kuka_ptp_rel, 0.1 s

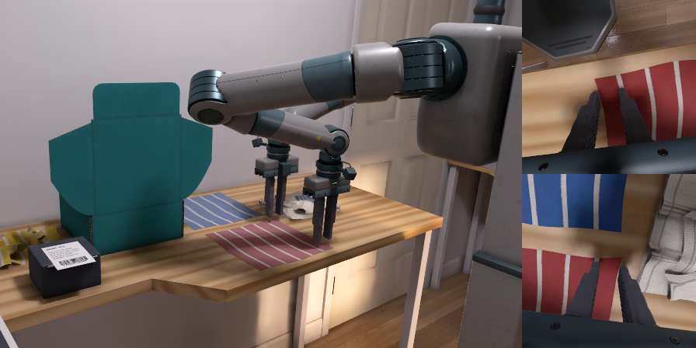R joints 80 -9 -109 78 -97 71 93, 519 175 32, 0 0 -100, -6 -100 0, 28. L joints 78 40 -124 143 -130 75 -72, 313 189 33, 0 0 -100, 6 100 0, 28. Torso joints 806. Base. Camera -497 1156 547, 71 -65 -27, -66 -75 6

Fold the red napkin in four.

R: PTP_REL {A1 -0.39, A2 -0.05, A3 -0.23, A4 -0.31, A5 -0.25, A6 -0.28, A7 -0.11}
L: PTP_REL {A1 -0.47, A2 -0.13, A3 -0.10, A4 -0.49, A5 -0.43, A6 -0.16, A7 -0.09}
